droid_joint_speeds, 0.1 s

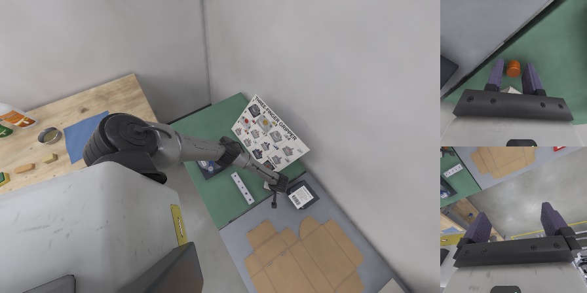R joints 13 122 6 122 128 -89 30, 318 -408 697, 0 0 -100, 0 -100 0, 94. L joints 38 8 -72 50 44 -64 -85, 496 78 23, 0 0 -100, -77 63 0, 37. Torso joints 651. Base. Head 70 66. Camera 180 56 917, 14 38 -91, 94 -34 0

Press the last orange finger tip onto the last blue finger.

[0.00, 0.00, 0.00, 0.00, 0.00, 0.00, 0.00, 0.00, 0.00, -0.04, 0.00, -0.09, 0.01, 0.05, -0.04, 0.61, 0.000, 0.000, 0.000, 0.00, 0.00, 0.00]
